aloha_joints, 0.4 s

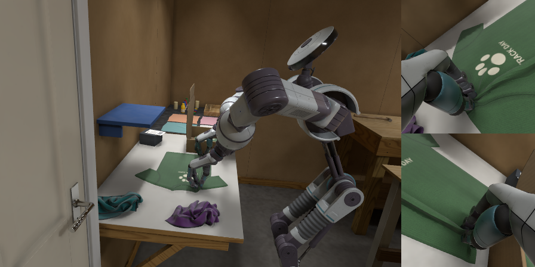R joints 99 57 -97 132 31 -74 85, 586 -157 861, 0 1 -100, 100 0 0, 0, tips 21 47 154, 31 64 155, 7 62 154. L joints -39 134 32 133 29 -56 113, 586 195 862, 1 0 -100, -100 -1 -1, 0, tips 20 -46 154, 33 -61 154, 6 -65 155. Torso joints 452. Base. Camera 532 1383 1509, 5 -95 -32, -99 -7 7
[-0.681, 2.341, 0.565, 2.317, 0.499, -0.976, 1.971, 0.00, 0.020, -0.046, 0.154, 0.033, -0.061, 0.154, 0.006, -0.065, 0.155, 1.732, 1.003, -1.695, 2.310, 0.548, -1.300, 1.492, 0.00, 0.021, 0.047, 0.154, 0.031, 0.064, 0.155, 0.007, 0.062, 0.154, 0.452, 0.000, 0.000, 0.000]

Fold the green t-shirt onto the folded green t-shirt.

[-0.631, 2.323, 0.555, 2.344, 0.533, -0.975, 1.945, 0.00, 0.025, -0.080, 0.141, 0.028, -0.044, 0.146, 0.007, -0.055, 0.150, 1.750, 1.011, -1.672, 2.339, 0.582, -1.330, 1.484, 0.00, 0.025, 0.080, 0.140, 0.028, 0.041, 0.145, 0.007, 0.055, 0.150, 0.451, 0.000, 0.000, 0.000]
